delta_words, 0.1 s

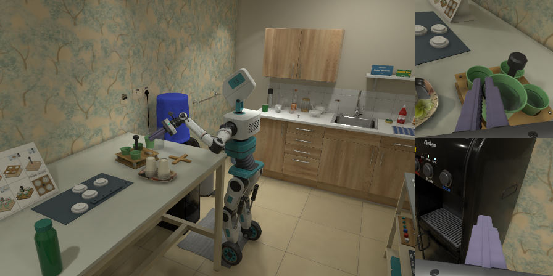R 68 1143 2756, -95 28 -12, -13 0 99, 0. L -363 678 1846, -82 47 -33, -49 -28 82, 7. Base. Camera 1920, 1 34 94, 100 -2 0

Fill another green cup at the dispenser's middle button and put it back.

R right 0 open 1 L left 2 down 19 away 10 cw 2 close 7
